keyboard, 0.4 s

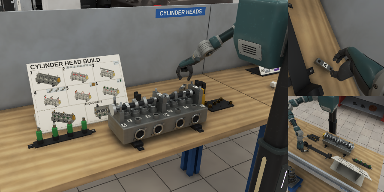R 254 569 1514, 5 99 14, -91 -1 42, 32, tips 14 24 124, 24 71 125, 7 71 125, -10 40 66, -21 39 59. Base. Camera 640, 1 42 91, 100 -3 0

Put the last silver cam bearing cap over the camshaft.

> d2 f33 w1 z6
